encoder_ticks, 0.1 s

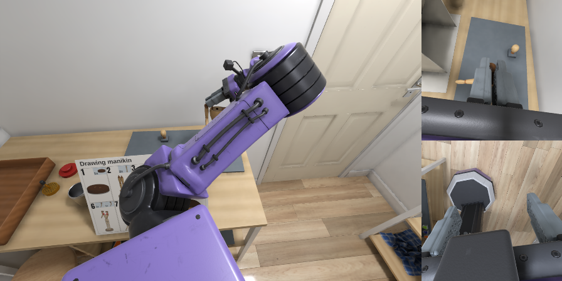R joints 170 -18 -20 112 45 -78 -5, 435 -300 371, 0 0 -100, 0 -100 0, 94. L joints 127 -5 -50 86 140 97 85, 350 570 339, -73 36 -58, 45 89 0, 9. Torso joints 826. Base. Head 62 47. Camera 88 71 722, 32 61 -73, 88 -47 0
3977,1841,1820,3319,2555,1160,1989,94,3496,1995,1478,3022,3645,3154,3012,9,826,0,0,2048,2753,2578

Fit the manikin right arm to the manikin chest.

3978,1841,1820,3319,2555,1160,1989,94,3492,1997,1481,3022,3648,3149,3018,0,826,0,0,2048,2753,2578
